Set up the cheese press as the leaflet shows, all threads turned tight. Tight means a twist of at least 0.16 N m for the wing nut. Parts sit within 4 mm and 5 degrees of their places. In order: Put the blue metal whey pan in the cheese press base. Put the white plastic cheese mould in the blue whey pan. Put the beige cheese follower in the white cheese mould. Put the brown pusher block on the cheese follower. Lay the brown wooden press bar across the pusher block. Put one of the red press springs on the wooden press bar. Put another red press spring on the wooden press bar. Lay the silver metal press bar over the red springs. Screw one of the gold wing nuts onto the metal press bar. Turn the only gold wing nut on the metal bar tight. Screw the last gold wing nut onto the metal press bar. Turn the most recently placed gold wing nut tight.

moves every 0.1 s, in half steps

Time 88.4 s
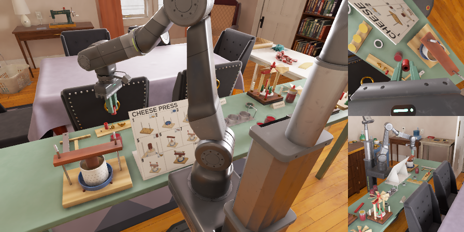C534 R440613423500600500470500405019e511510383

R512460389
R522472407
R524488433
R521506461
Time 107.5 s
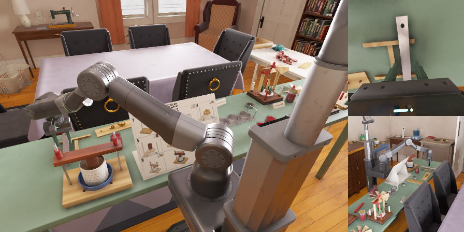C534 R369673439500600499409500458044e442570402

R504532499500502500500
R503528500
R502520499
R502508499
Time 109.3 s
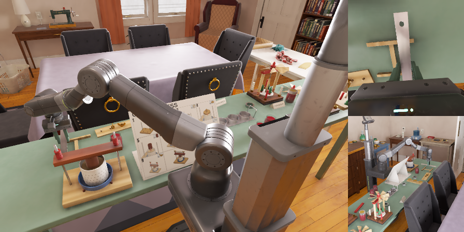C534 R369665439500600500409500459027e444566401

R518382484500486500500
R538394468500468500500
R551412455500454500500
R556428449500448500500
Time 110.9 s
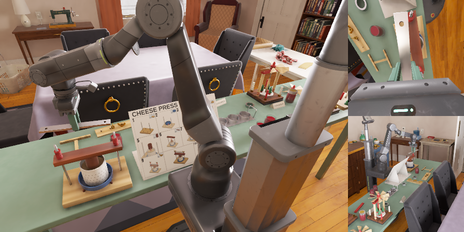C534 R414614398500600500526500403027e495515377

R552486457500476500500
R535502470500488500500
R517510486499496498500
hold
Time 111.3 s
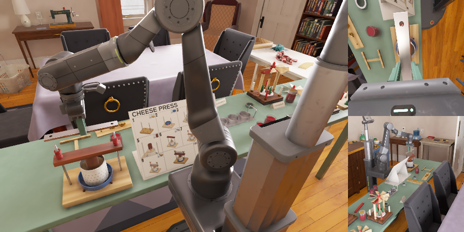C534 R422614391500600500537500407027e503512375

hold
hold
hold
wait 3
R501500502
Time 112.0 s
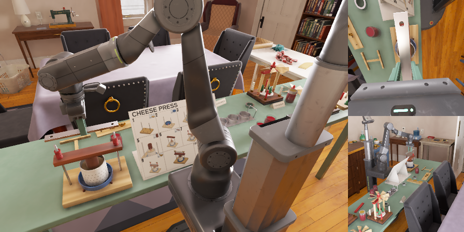C534 R422614391500600500537500407027e503512375

hold
hold
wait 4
R503510500
R503524500
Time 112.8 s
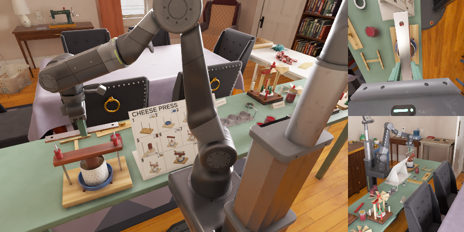C534 R422616391500600500537500407027e502513375

R503530500
R503528500
R503522500
R501516502
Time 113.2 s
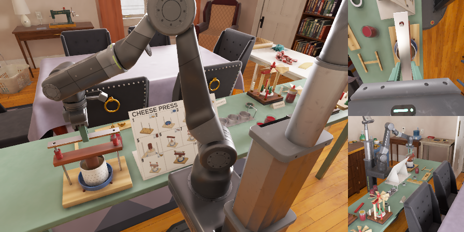C534 R422622391500600500537500407027e499514375

R501518502
R503524500
R503524500
R502520499
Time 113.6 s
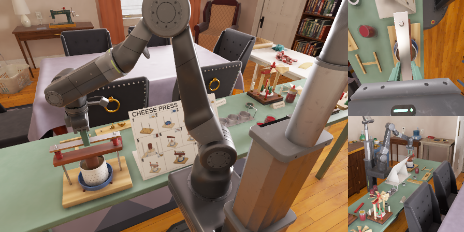C534 R422627392500600500537500407027e497515375

R503512500
hold
hold
R501500502500500500513
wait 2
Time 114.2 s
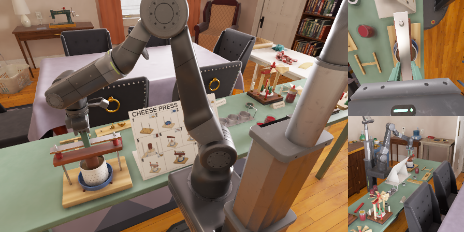C534 R422628391500600500537500407027e496515375

hold
hold
hold
R502492499
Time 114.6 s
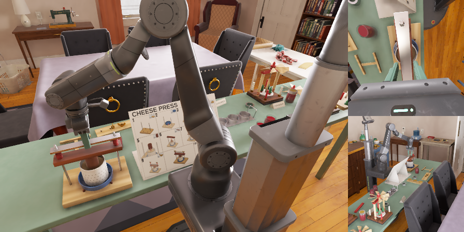C534 R422628392500600500537500407040e496515375

R502478499
R503464513
R505456539501502502500
R506470573500508500500
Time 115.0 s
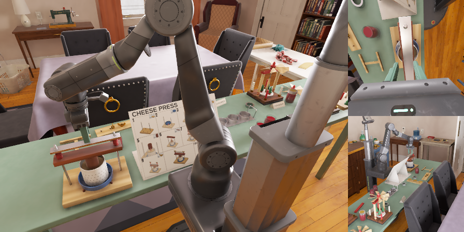C534 R423622395500600500536500407040e499514376

R508496605500516500500
R509522625500522500500
R509534629500526500500
R509542629500528500500
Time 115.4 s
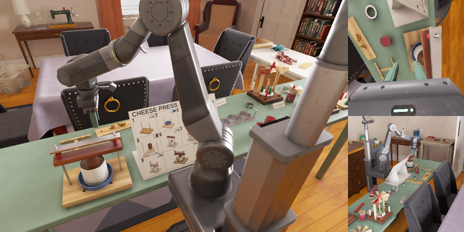C534 R424624420500600499522499402040e494516385

R509546629501528502500
R511546628503528500500
R510546627502528499500
R510548627500528500500
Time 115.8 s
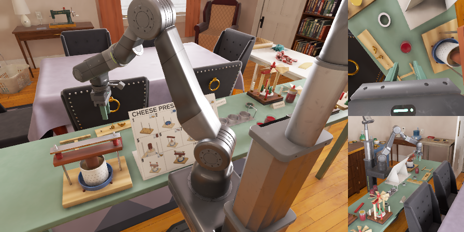C534 R425634447500600499502499400040e485523400

R510548627501526502500
R510552624503526500500
R511556621503528500500
R508564608500524500500
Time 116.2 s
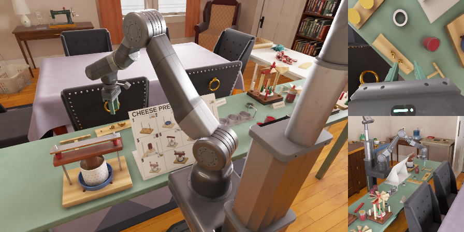C534 R427646474500600499481500402040e478534417

R508570588500516500500
R505574559503508500500
R502570526
R502558503
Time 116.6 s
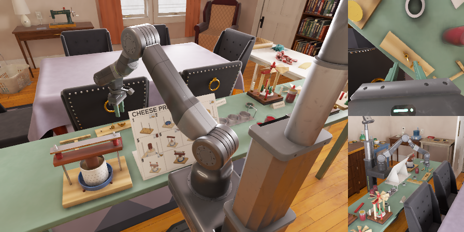C534 R428661488500600500474500404040e472546429

R502544496
R500526497
R502512499
hold
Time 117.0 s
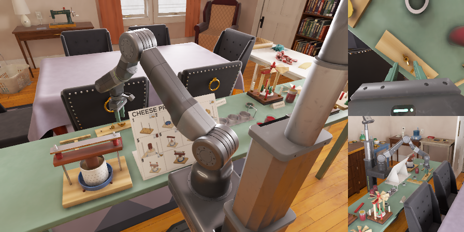C534 R428668487500600500474500403040e470550430

hold
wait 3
R502496499
hold
hold
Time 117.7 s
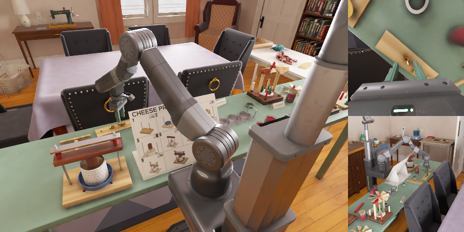C534 R428668487500600500474500403040e470550430

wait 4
R502508499500500500493
R503522498
R502538499
R502546499
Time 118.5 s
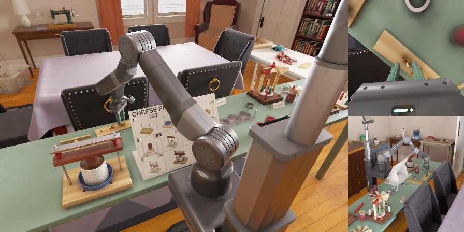C534 R428672487500600500474500403033e469552431

R502540499
R502528499
R503514498
hold
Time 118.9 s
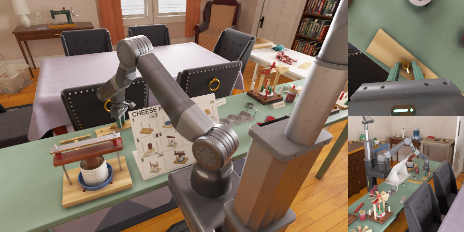C534 R428679487500600500474500403033e467556433

hold
hold
R501498502500500500467
hold
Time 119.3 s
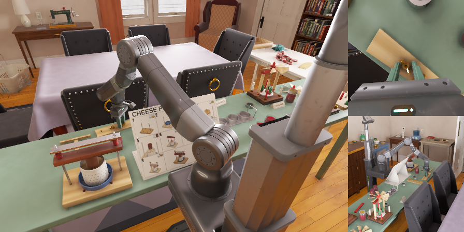C534 R428679487500600500474500403033e467556433

R502498499
hold
hold
hold
R503496500
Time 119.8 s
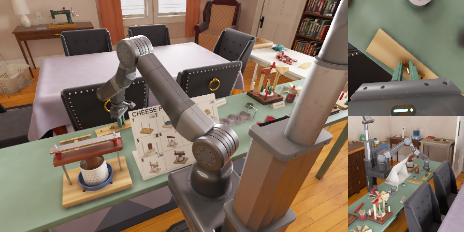C534 R428679487500600500474500403017e467556433

R503484500
R502468499
R502444499
R503422498
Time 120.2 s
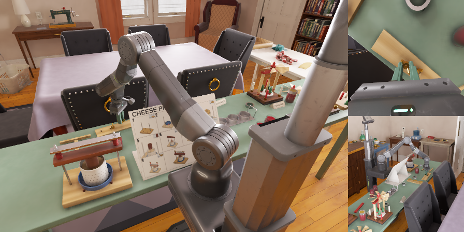C534 R428671487500600500474500403017e469552431

R503396498
R506382488
R511386456
R519400420
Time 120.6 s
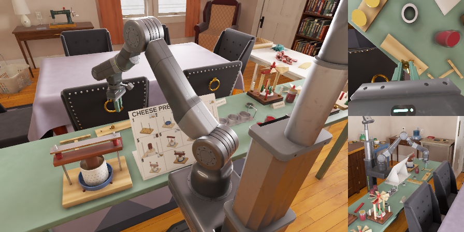C534 R429648481500600500474500403017e477539423

R521414397
R523424386
R525434382
R525438379
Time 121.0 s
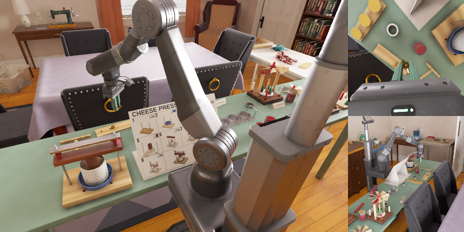C534 R434632457500600501474501403017e488523405

R527442378
R525442376
R525442376
R525442376
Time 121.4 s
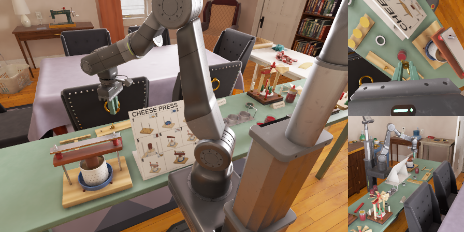C534 R439620431500600501474501403017e503513389

R527444378
R526448381
R522458394
R518472412
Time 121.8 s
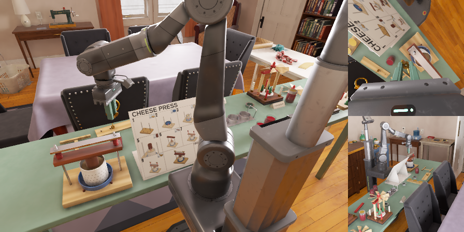C534 R444610407500600501474501403017e519508378

R512494440
R506508465
R502510486
hold
